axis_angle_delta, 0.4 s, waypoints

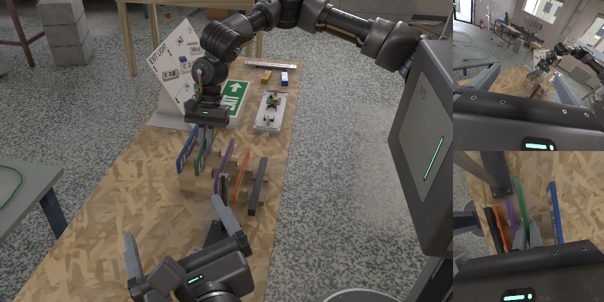R 597 -134 962, 3 34 -94, 100 -8 1, 7. L 531 329 1205, 50 -86 -7, -84 -50 18, 110. Base. Camera 417 625 1570, 12 -77 -62, -99 -15 -1

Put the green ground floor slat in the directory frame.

right position: -2.4 10.1 6.8; rotation: -0.69 0.61 0.40 0.1; gripper: 0.0
left position: -0.1 0.1 0.0
base: 0.0 0.0 0.0
